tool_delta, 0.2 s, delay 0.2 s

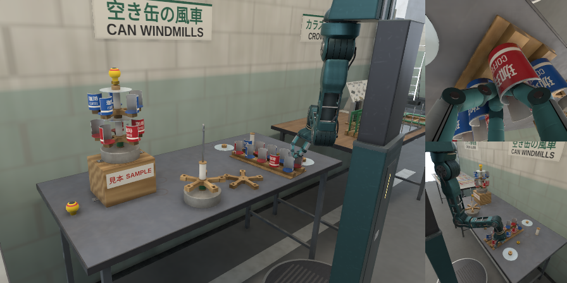R 438 565 1497, -48 87 -13, -59 -44 -68, 0, tips 0 -5 151, 9 5 153, -5 3 151. Base. Camera 643, 1 32 95, 100 -2 0

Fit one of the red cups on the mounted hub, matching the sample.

R492515475500502496501t500508496i485491490m510495493
